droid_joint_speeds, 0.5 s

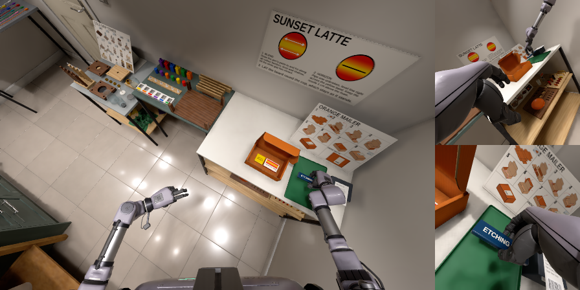R joints -19 32 78 6 -30 43, 335 -550 87, 0 -1 -100, 87 -49 0, 29, tips 15 22 124, 22 65 125, 5 66 125, -12 41 57, -27 38 53. L joints -31 28 109 97 -54 -88, 249 189 163, 17 -49 -86, -40 76 -51, 70, tips 15 -4 125, 24 -89 126, 5 -89 126, -11 -40 66, -27 -38 60. Torso joints 739. Base. Camera 216 -1 976, 36 -1 -93, -2 -100 0

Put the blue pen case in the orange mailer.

[-0.22, -0.34, 0.58, -0.51, -0.41, 0.23, 0.85, 0.000, 0.000, 0.000, 0.000, 0.000, 0.000, 0.000, 0.000, 0.000, 0.000, 0.003, -0.002, 0.000, 0.002, -0.002, 0.00, -0.01, 0.00, 0.00, 0.00, 0.00, 0.28, 0.000, 0.000, 0.000, 0.000, 0.000, 0.000, 0.000, 0.000, 0.000, 0.000, 0.000, 0.000, 0.000, 0.000, 0.000, 0.000, 0.000, 0.000, 0.000]
